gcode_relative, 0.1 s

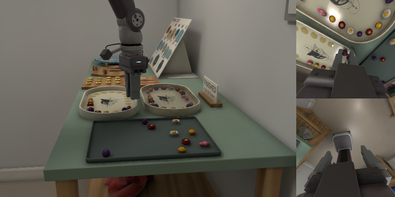R 333 -106 234, 0 0 -100, 0 -100 0, 94. L 266 575 56, 1 0 -100, 80 -60 0, 23. Base. Camera 708 -193 304, -43 86 -28, 89 45 -1

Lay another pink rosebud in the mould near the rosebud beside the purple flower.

T2 G91 G1 X-9.1 Y7.9 Z-1.6 A0.1 B0.1 C-4.0 S21.4
